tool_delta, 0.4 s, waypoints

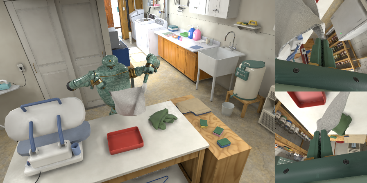R -310 775 1298, 55 81 -21, -11 32 94, 3. L 7 683 1304, -33 70 -63, 50 -44 -75, 3. Base. Camera 1162, -4 51 86, 100 8 0

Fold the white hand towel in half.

R519478484505513490497 L519481510512489475497 B500500501
